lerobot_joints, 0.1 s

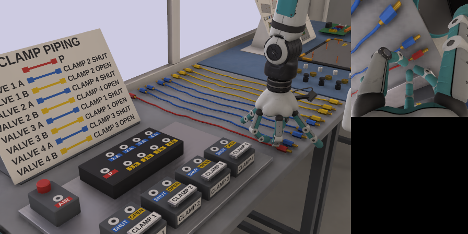R joints 5 38 136 1 6 -96, 390 -28 23, 0 0 -100, 0 100 0, 18, tips 0 -17 133, 111 -36 131, 10 14 133, -10 14 133, -111 -36 131. Torso joints 802. Base. Camera -2 843 558, 57 -69 -45, -77 -64 -1
{"j1.pos": 5.1, "j2.pos": 38.1, "j3.pos": 135.6, "j4.pos": 1.0, "j5.pos": 6.5, "j6.pos": -96.2, "grip.pos": 11, "thumb_x.pos": 0.0, "thumb_y.pos": -17.1, "thumb_z.pos": 132.7, "index_x.pos": 110.8, "index_y.pos": -35.6, "index_z.pos": 131.1, "middle_x.pos": 10.0, "middle_y.pos": 13.5, "middle_z.pos": 132.7, "ring_x.pos": -9.9, "ring_y.pos": 13.6, "ring_z.pos": 132.7, "little_x.pos": -110.8, "little_y.pos": -35.7, "little_z.pos": 131.2, "t1.pos": 801.6, "forward.pos": 0.0, "left.pos": 0.0, "turn_left.pos": 0.0}

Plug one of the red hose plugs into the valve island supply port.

{"j1.pos": 4.9, "j2.pos": 40.5, "j3.pos": 134.7, "j4.pos": 2.4, "j5.pos": 5.0, "j6.pos": -97.4, "grip.pos": 11, "thumb_x.pos": 0.0, "thumb_y.pos": -16.6, "thumb_z.pos": 132.9, "index_x.pos": 114.0, "index_y.pos": -36.6, "index_z.pos": 127.8, "middle_x.pos": 10.1, "middle_y.pos": 13.7, "middle_z.pos": 132.8, "ring_x.pos": -10.1, "ring_y.pos": 13.7, "ring_z.pos": 132.8, "little_x.pos": -114.0, "little_y.pos": -36.7, "little_z.pos": 127.8, "t1.pos": 801.6, "forward.pos": 0.2, "left.pos": -0.2, "turn_left.pos": 0.0}
